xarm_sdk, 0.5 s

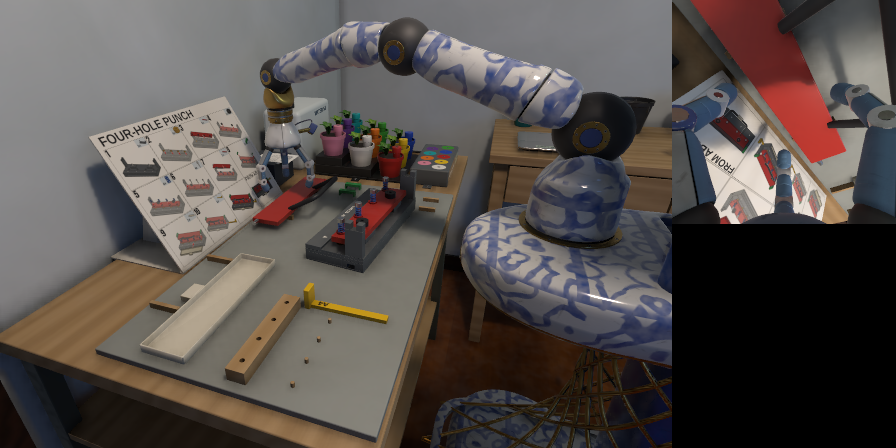R 677 -143 80, -2 0 -100, -48 88 1, 103, tips 0 -60 146, 52 30 147, -51 30 146. Base. Camera 209 743 453, 32 -83 -45, -94 -34 -3
arm.set_servo_cartesian([677.2, -142.6, 79.5, 179.4, -0.8, -151.5])
arm.set_gripper_position(618)
arm.move_thumb(0.0, -60.0, 146.5)
arm.move_index(51.6, 29.8, 146.8)
arm.move_middle(-51.4, 29.8, 146.4)
base.move(0.0, 0.0, 0.0)

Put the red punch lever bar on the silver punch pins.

arm.set_servo_cartesian([679.0, -144.0, 67.6, 179.9, -0.5, -151.5])
arm.set_gripper_position(619)
arm.move_thumb(0.0, -60.2, 146.4)
arm.move_index(51.9, 30.1, 146.8)
arm.move_middle(-51.1, 29.3, 146.8)
base.move(-0.1, 0.2, 0.0)
